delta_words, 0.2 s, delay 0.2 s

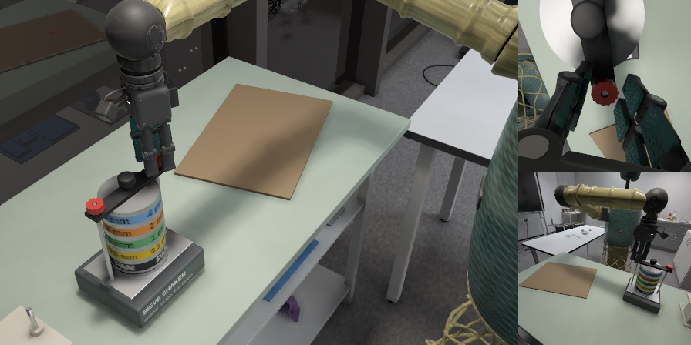R -173 607 781, 1 100 0, -48 0 88, 35. Base. Camera 860, 0 64 77, 100 -1 0

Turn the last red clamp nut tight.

R right 0 close 14 B500500500
